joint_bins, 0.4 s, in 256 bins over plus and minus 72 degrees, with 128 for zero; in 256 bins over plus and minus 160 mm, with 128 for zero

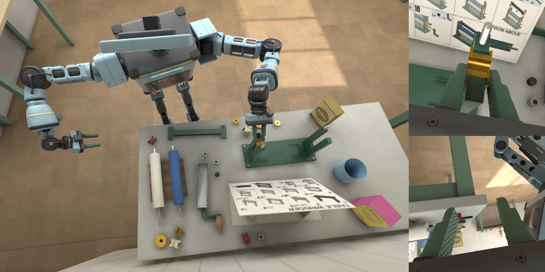R joints 62 107 -66 99 -29 79 -121, 279 -485 935, -5 77 -64, -100 -7 0, 49. L joints 121 60 -84 105 -113 57 36, 640 285 1094, 75 -20 -63, -27 -96 -1, 26. Torso joints 418. Base. Camera 867 -54 1962, -36 12 -93, 36 93 -2

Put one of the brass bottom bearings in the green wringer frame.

128 128 128 128 128 128 128 113 118 129 124 130 115 118 135 0 127 128 128 128
